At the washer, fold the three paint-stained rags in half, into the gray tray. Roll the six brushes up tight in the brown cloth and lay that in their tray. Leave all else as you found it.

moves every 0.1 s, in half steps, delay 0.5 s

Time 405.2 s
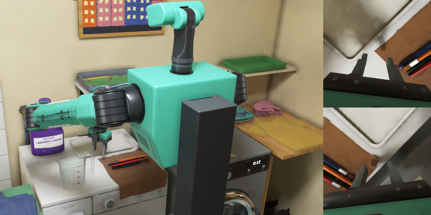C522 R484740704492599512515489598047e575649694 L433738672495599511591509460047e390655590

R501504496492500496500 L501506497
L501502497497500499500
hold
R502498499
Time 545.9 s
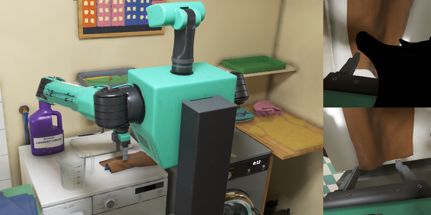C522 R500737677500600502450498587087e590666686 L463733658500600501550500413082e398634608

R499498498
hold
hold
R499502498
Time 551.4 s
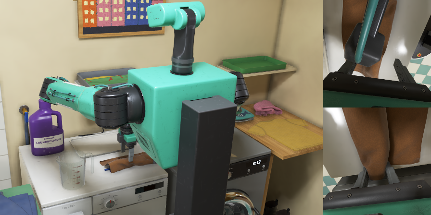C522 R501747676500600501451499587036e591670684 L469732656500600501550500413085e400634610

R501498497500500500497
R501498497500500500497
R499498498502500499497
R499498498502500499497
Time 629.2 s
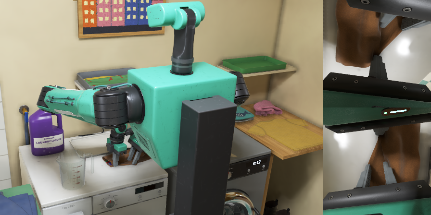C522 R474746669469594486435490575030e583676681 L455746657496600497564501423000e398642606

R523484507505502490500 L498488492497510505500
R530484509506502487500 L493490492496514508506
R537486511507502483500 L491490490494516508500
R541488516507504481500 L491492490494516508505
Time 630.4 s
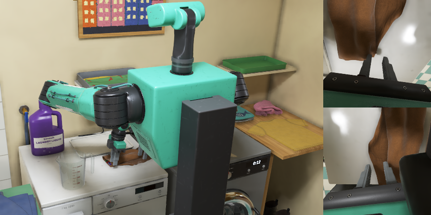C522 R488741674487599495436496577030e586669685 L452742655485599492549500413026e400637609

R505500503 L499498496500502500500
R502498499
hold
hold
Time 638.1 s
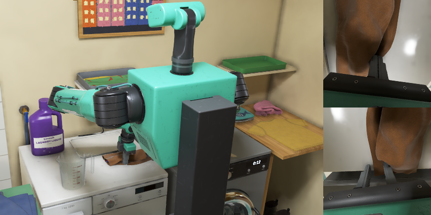C522 R499746681499600502439498579030e589669685 L466747665494600504550507414000e407644613

L499498496500500500507
L501500496
L503500495500500500505
L503500495
L501502496500500500505
L500502494
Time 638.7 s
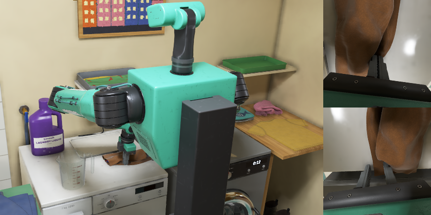C522 R499746681499600502439498579030e589669685 L466747664494600504550507414002e407645613

L502502493500500500505
hold
L502502493500502500505
hold
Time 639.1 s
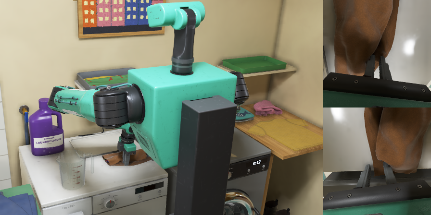C522 R499746681499600502439498579030e589669685 L466747664494600504550507414011e407645613

L500502494498500501500
L500500494
L501500496500500500500
hold
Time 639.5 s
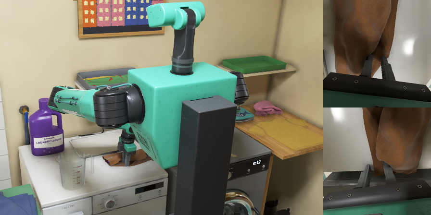C522 R499746681499600502439498579030e589669685 L467747664494600504550507414021e407645613

L501500496500500500503
hold
L501500497500500500497
hold
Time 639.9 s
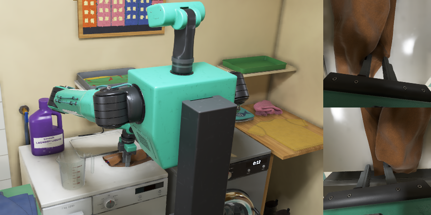C522 R499746681499600502439498579030e589669685 L467747663494600503549506413026e407645613

L499500498
hold
hold
R499500498
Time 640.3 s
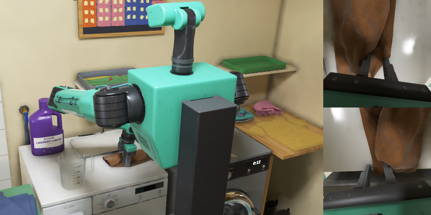C522 R499746681499600502439498579030e589669685 L467747663494600503549506413029e407645613

R499504498 L499502498499500496500
R501508497 L499504496496500495500
R501508497 L499502496494500496500
R499506498 L501502496496500495500
R499506498 L501502497
L499504498
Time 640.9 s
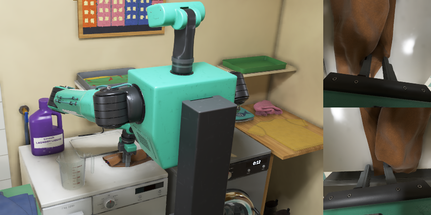C522 R499746681499600502439498579030e589669685 L467747663494600503549506413026e407645613

hold
hold
R499504498
hold
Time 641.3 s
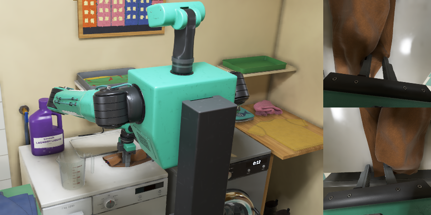C522 R499748681499600502439498579030e589669685 L467747663498600500550501413026e406646612

hold
L499502498
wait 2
R499504498501500502497 L501502497501500502497
R497504499
R494504502500500500497 L501504497500500500497
R495504504
R495504504500500500497 L499504496500500500497
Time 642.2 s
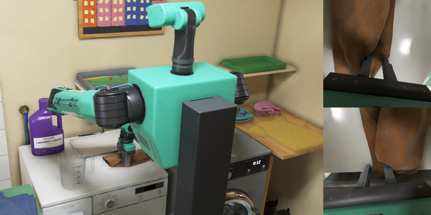C522 R499748681499600502439498579030e589669685 L467747663499600500550501413026e406646612

R497504503
R497504503500500500497 L501502496501500502497
hold
R496502501500500500497 L501504497502500499497
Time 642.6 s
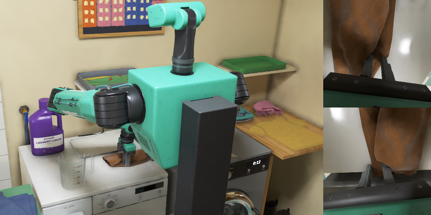C522 R498748682499600502439498579025e589669685 L467747662498600500550501413020e406646612

R497504503
R497504503500500500497 L501502496500500500497
R497504503
R499504503500500500497 L501504497500500500497
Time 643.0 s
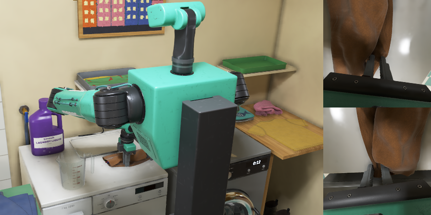C522 R498748683499600502439497579019e588669685 L467747662498600500550501413014e406646612

R497504503
R498504501500500500497
hold
R501504497500500500497
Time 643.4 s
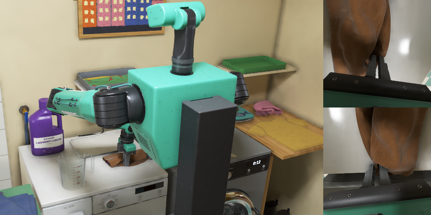C522 R497748683498600502439497579013e588669685 L468747662498600500550501413006e406646612

hold
hold
R501502497500502500500 L501502496
R503500495500504500500 L501500496501500502500
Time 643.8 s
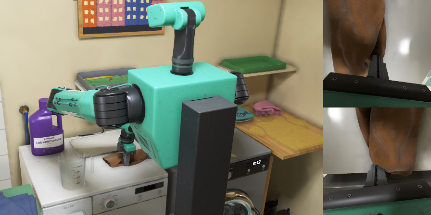C522 R496747684498600502439497579003e587669685 L468747662498600500550501413001e406646612

R504494492501506502507 L500494494503500503500
R503488491503508501500 L502490493503502503500
R503482491503512501500 L503484491503500503500
R502480487503512501500 L503482491506500504500
R504480486503510503500 L501480491506500504500
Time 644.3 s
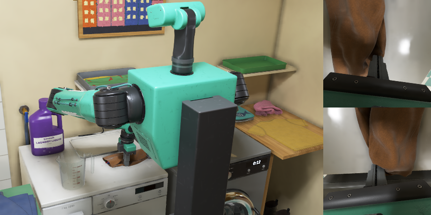C522 R496747684498600503440497580002e587669685 L468747662498600500550501413001e406646612

R502480487505508503500 L501482491506500504500
R503482489505506503500 L501482489506500504500
R502482487508504504500 L500482487506500506500
R504482486508502504500 L499482490506500506500
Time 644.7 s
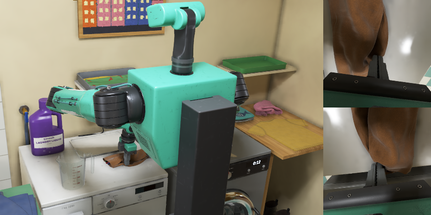C522 R497745683497600504446495584002e589669685 L468745661496600502550504413001e405645612

R503482484508500504500 L499482490506500506500
R503482484508500504500 L501482489506500504500
R501482485508500504500 L501482489506500506500
R501482485506500504500 L500482487506500506500
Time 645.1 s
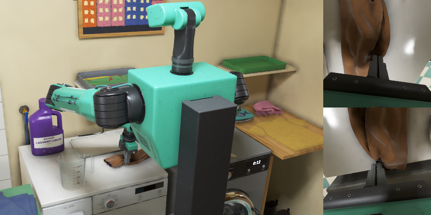C522 R497741681495600508450491586002e590669685 L468742659492599507549510413001e404642612

R502482487506500504500 L498482488506500506500e499486503
R502482487508500504500 L498482488506498504500e499484503
R502482487507500502500 L501480489506500504500
R501482485507500502500 L499480490506500504500
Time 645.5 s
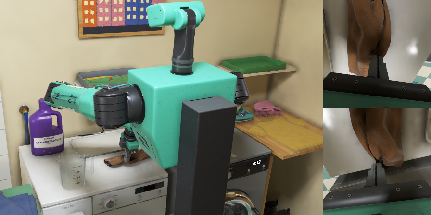C522 R498738678492599514451484586002e593668685 L468738657488599511549516414001e404640612

R500480487508500504500 L499480490508500504500
R500480487508500504500 L497480490508500504500
R500480487508500504500 L499480490506500504500
R498482488506500504500 L499482490506500504500
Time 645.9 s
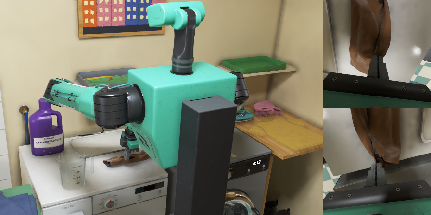C522 R498734675489598518451479585002e594668684 L468734655484597515548522415001e403637612

R499484490505500503500 L499484490505500503500
R500488494 L499490492
R501492496503500501500 L501492496503500501500
hold
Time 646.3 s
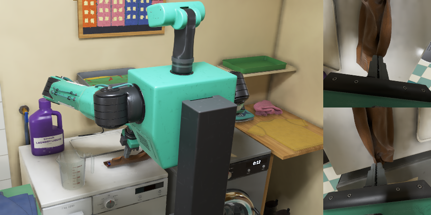C522 R499730673487596523452473584002e595668684 L468730654481596520547527416001e403634612

hold
hold
R499498496
L499498496
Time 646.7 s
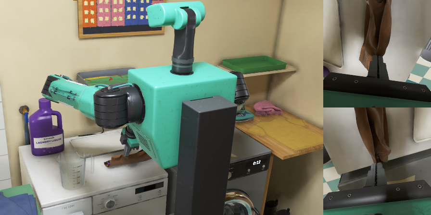C522 R499727672485595526453470583002e595668684 L468728652479595523547530417001e402633612

R499496496 L499496496
R499492498 L499492496
R499488498 L499488496
R499486496502500499500 L499486496503500501500
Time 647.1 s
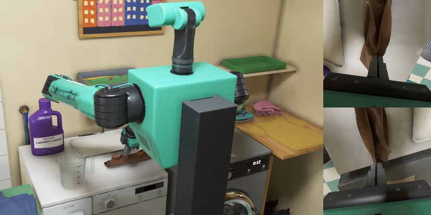C522 R499727672485595526453469583002e595668684 L468728653479595523547531417001e402633612

R499484496503500501500 L499484496
R499482496 L499482496
R499482496 L499482496
R499482496502500499500 L499482496503500501500
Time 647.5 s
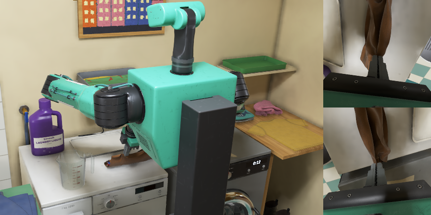C522 R498726671485595526453469583002e595667684 L468727652479595523547531417001e402632612

R499482496503500501500 L498482494
R499482496503500501500 L498482494
R499482496 L499482496e498482501
R499482496 L499482496503500501500
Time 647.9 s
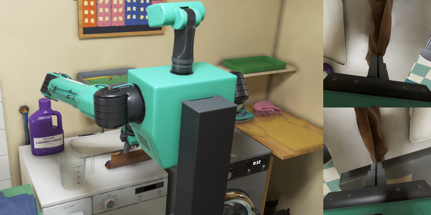C522 R498723671484595527453468582002e595667685 L467723652478594524547532418001e401630612

R499484496503500501500 L499484496
R499488496 L499488496
R499490496
L501494497
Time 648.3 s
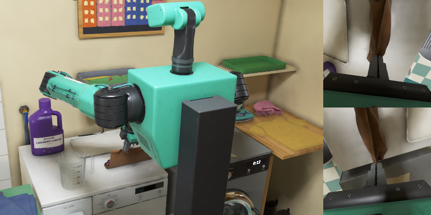C522 R498720671484594529453467582002e594666686 L467720652478594525546533418001e400628611

hold
hold
hold
hold
